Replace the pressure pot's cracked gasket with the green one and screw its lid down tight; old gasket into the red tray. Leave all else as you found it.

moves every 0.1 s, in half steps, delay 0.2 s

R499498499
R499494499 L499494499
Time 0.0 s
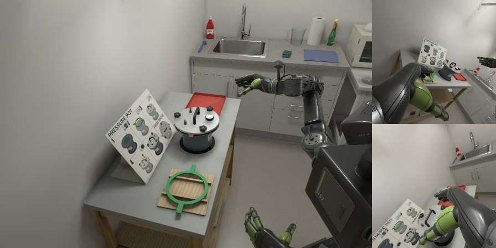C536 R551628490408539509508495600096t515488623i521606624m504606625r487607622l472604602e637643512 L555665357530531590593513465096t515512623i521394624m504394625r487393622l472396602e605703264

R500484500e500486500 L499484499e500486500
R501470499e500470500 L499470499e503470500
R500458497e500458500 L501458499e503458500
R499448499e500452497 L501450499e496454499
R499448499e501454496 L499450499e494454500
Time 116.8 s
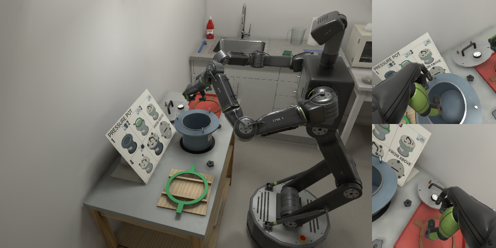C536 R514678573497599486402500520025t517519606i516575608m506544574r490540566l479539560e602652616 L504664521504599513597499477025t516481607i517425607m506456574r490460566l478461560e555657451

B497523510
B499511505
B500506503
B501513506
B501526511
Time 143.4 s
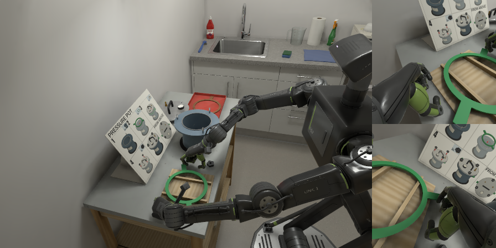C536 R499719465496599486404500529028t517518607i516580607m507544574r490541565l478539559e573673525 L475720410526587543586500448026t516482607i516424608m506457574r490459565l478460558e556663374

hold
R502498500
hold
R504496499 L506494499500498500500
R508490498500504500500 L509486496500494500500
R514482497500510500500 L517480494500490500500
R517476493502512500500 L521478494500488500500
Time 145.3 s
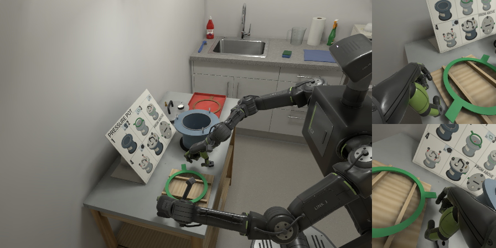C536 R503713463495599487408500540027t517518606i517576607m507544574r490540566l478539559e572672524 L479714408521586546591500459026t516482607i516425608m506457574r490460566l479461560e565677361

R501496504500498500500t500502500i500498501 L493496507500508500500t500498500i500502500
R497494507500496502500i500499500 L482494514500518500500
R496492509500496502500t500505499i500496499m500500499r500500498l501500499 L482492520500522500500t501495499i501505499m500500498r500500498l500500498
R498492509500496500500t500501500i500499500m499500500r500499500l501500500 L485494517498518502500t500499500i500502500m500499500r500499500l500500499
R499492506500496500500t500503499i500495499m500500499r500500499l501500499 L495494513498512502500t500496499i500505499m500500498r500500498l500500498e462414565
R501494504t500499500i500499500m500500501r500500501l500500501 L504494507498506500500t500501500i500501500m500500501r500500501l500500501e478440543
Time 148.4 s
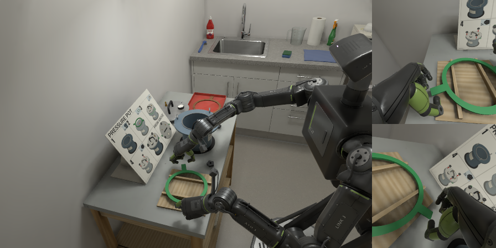C536 R486713467500600506401501489026t516519607i516575608m506544574r490540566l479539560e567665521 L496714406494587550599500511026t517482607i516424608m506456575r490460566l478461559e586691344

R498530500t500501500i500499500m500499500r500500501l501500500 L495536503500502500500t500499500i500501500m500500499r500499500
R500528500t500504499i500496499m500500499r500500499l500500499e498506492 L496532503t500496499i501504499r500500499l501500499
R502520502t500499500i500500501m500500501r500500501l500500501 L502520500t500501500i500500501m500500501r500500501l501500500
R502508502500500502500t500502499i501496499m500500499r500500499l500500499 L504508499t500498499i501504499m500500499r500500499
Rt500500501i500501501m500500501r500500501l500500501 Lt500502500i500500501m500500501r500500501l500500501
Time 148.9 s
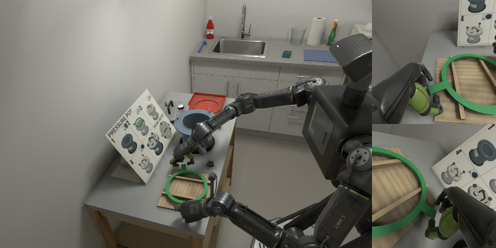C536 R486719467500600506401501488022t516521606i517573607m506543574r490540566l479539559e567666520 L495720407495587550600500510023t517479606i517427607m506456574r490459566l478461559e587692345

Ri500501500 Lt500498500i500504499m500500499r500500499l500500499
Lt500500501i499499501m500500501r500500501l500500501
hold
Ll500500501
L500498502i500499500
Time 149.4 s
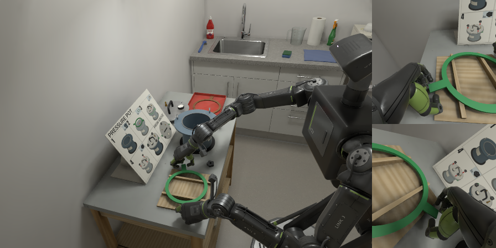C536 R486720468500600507401500488021t516522607i517572607m506544574r490540567l478539560e567667520 L495722406495587550600500510020t516478606i517429608m506456574r490460566l479461560e587693345

hold
hold
R502500502t501502499i500498500 L500500500t500498500i500503500
R502502502t501505499i500495500 L502504500t501495500i501505500
R502502502t501505500 Li501505500
Ri500495500 L502500502i501505500
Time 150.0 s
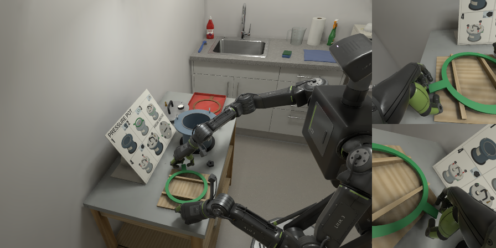C536 R486720468500600507401500488020t516522607i517572607m506544574r490540567l478539560e567667520 L495722407495587550600500510021t516478607i517429608m506456574r490460566l479461560e587693346

Ri501495500 Lt500498500i500505500
R502498500t500501500i501495500 Li500505500
Rt500502500i501495500 Lt500498500i500505500
Rt500503500i500495500 Lt500497500i500505500
Rt500501500i499500500 Lt500500499i500501499
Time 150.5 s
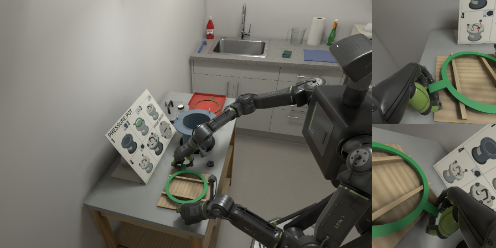C536 R486721468500600507401500488011t517527607i518564608m506544574r490540567l478539560e568667520 L495723407495587550600500510011t517473607i518436608m506456574r490460566l479461560e587693346

Rt500502498i500497498m500500499r500500499l501500499 Lt500497498i501504497m500500499r500500498l500500499
Rt500506497i501494497m500500497r500500497l501500497 Lt501493497i502507496m500500497r500500497l501500497
R502498502t501509496i502491495 Lt501491497i502509496
Rm500500497r500500497l501500497 Lm500500497r500500497
Rt501509497i502490496m500500497r500500497l501500497 Lt500491497i501510496m500500497r500500497l501500497
Rm500500497r500500497 Lm500500497
Rm500500497r500500497l500500498 Lm500500497r500500497
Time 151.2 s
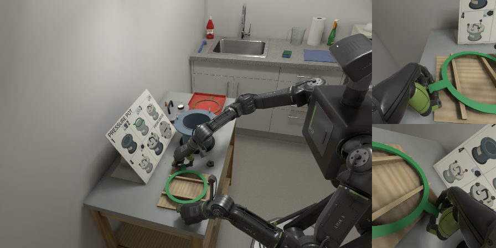C536 R486721468500600507401500488008t518530606i518562607m506544571r490540564l479539557e568667520 L495723407495587550600500510008t518470606i519439608m506456571r490460563l479461557e587693346

R502492500m500500497r500500497l500500498 L502492500t501492496m500500497r500500497l500500498
R502488500 L502488500
R502480502m500500497r500501497l500501498 L502480502m500500497r500499497l500500498
R502476502 L502476502
R502482502m500500497 L502482502m500500497l500499499
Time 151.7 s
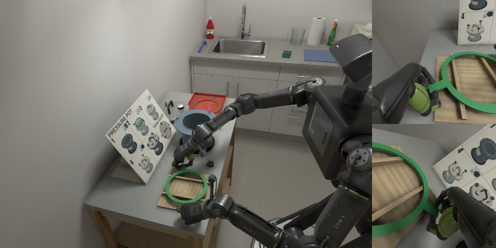C536 R486720468500600507401500488007t518530607i518562608m506544567r490540559l479539554e567667520 L495722406495587550599500510007t518470607i518438608m506456567r490460559l479461554e587693345

hold
Rm500501498r499501499l500501499 Lm500499498r499499499l500499499
hold
R502492500 L502492500
R502470500r500502499l500501499 L502470500r500498499l500499499
R502444500 L502444500
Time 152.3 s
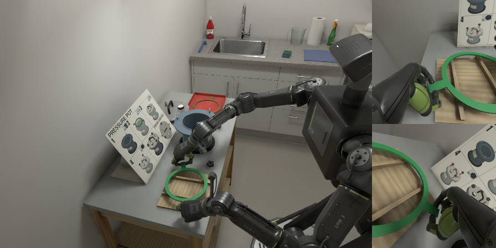C536 R486717468500600507401500488008t518530607i518562608m506545563r490541557l478541552e567666520 L495719407495587550600500510008t518470607i518438608m506456563r490459557l479459552e586692345

R502424502 L504424501
R502414502 L504414501
R502410502e486454501 L502410502
R502410502 L502410502
R500410502 L502408502
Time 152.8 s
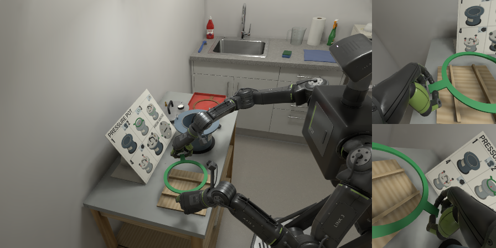C536 R486702468499600507401500488008t518530607i518562608m506545563r490543556l478542551e566659522 L495703406495587550599501510008t518470607i518438608m506455563r490457556l478458551e582687344

R502414502 L502412502
R502422500 L502422502e470462502
R502438500 L504438501e476466501
R502464502 L502464500
R502486502 L502486502
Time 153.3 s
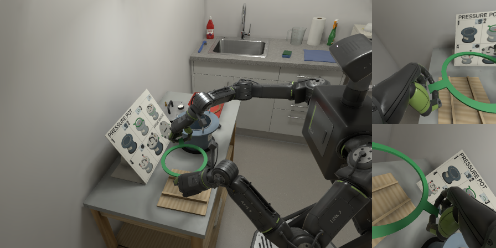C536 R486679468499600507401500488008t518530607i518562608m506545563r490543556l478542551e563648522 L495680407495587550599500510008t518470607i518438608m506455563r490457556l478458551e574678344

hold
hold
hold
hold
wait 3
B500497500
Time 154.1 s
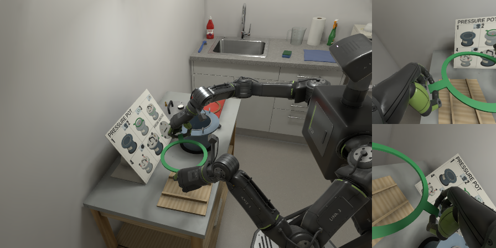C536 R486674468500600507401500488008t518530607i518562608m506545563r490543556l478542551e562646521 L495676407495587550600500510008t518470607i518438608m506455563r490457556l478458551e572676344

B499488500
L503498504 B498475500
B498462500
B497452500
B496445500
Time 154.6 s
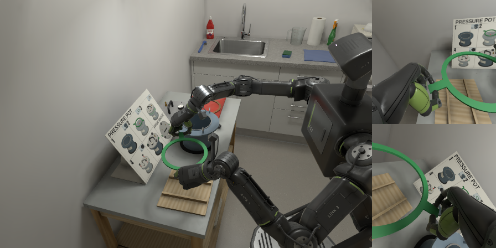C536 R487674476500600507401501487008t518530607i518562608m506545563r490543556l478542551e564646531 L496676415495586550600500510008t518470607i518438608m506455563r490457556l478458551e573676354

B496443500
B497444501
B497448501
B497456500
B497465500
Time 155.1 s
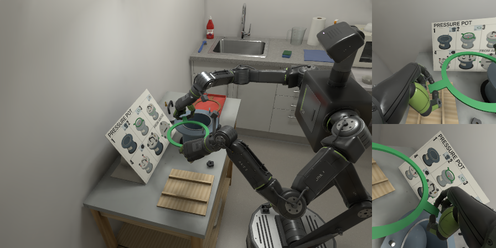C536 R490674505499600506401500487008t518530607i518562608m506545563r490543556l478542551e566646555 L499676444495587549599500510008t518470607i518438608m506455563r490457556l478458551e576676378

B498477500
B499490500
hold
hold
Lt499493496i502511494
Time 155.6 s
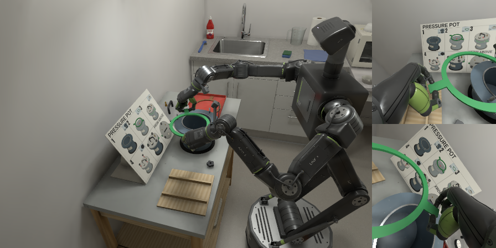C536 R492674519500600506401500487008t518530607i518562608m506545563r490543556l478542551e568646571 L501676458495587549600500510008t518470607i518438608m506455563r490457556l478458551e579676394

L504496507500500500500
hold
hold
hold
hold
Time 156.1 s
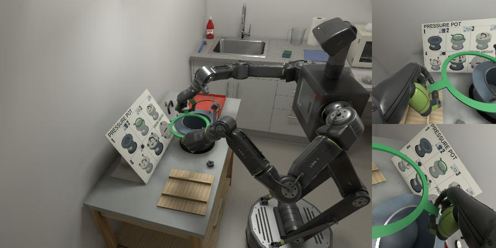C536 R492674518500600507401500487008t518530607i518562608m506545563r490543556l478542551e568646571 L501676457495587550599500510008t517470607i518438608m506455563r490457556l478458551e578676394

R517500523490508500500 L500500520500508500500
R535500550479516498500 L497502545500516500500
R545502571475522499500 L495502566500522500500
R548504576475524499500 L495500575500524500500
R549504574477526498500 L495502575498526502500
